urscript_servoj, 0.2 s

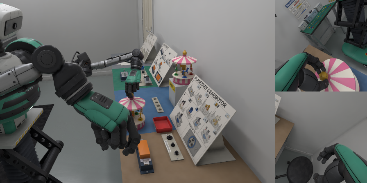R joints 133 77 -109 102 -98 78 -146, 498 -401 1210, -1 -1 -100, 98 -18 -1, 34, tips 15 22 124, 24 72 126, 6 71 125, -10 40 66, -21 39 60. L joints 55 42 -32 70 91 -107 -87, 496 281 1000, 1 -1 -100, 30 95 0, 21, tips 17 -27 125, 24 -63 125, 6 -63 125, -10 -43 56, -22 -42 51. Torso joints 322. Base. Camera 561 -768 1512, -3 90 -43, 100 1 -4
servoj([2.3233, 1.3508, -1.8961, 1.7745, -1.7137, 1.3613, -2.5516]) # right
rq_move(164) # right
set_thumb([0.015, 0.022, 0.124]) # right
set_index([0.024, 0.072, 0.126]) # right
set_middle([0.006, 0.071, 0.125]) # right
set_ring([-0.010, 0.040, 0.066]) # right
set_little([-0.021, 0.039, 0.060]) # right
servoj([0.9596, 0.7276, -0.5560, 1.2273, 1.5958, -1.8744, -1.5249]) # left
rq_move(200) # left
set_thumb([0.017, -0.027, 0.125]) # left
set_index([0.024, -0.063, 0.125]) # left
set_middle([0.006, -0.063, 0.125]) # left
set_ring([-0.010, -0.043, 0.056]) # left
set_little([-0.022, -0.042, 0.051]) # left
set_torso([0.322])
set_base([0.000, 0.000, 0.0000])

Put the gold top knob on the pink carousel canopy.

servoj([2.3230, 1.3508, -1.8961, 1.7733, -1.7130, 1.3608, -2.5526]) # right
set_ring([-0.010, 0.040, 0.065]) # right
servoj([0.9594, 0.7264, -0.5577, 1.2268, 1.5927, -1.8744, -1.5239]) # left
rq_move(189) # left
set_thumb([0.017, -0.025, 0.125]) # left
set_index([0.024, -0.065, 0.126]) # left
set_middle([0.006, -0.066, 0.125]) # left
set_ring([-0.010, -0.044, 0.055]) # left
set_little([-0.021, -0.041, 0.052]) # left
set_base([0.000, 0.000, -0.0001])
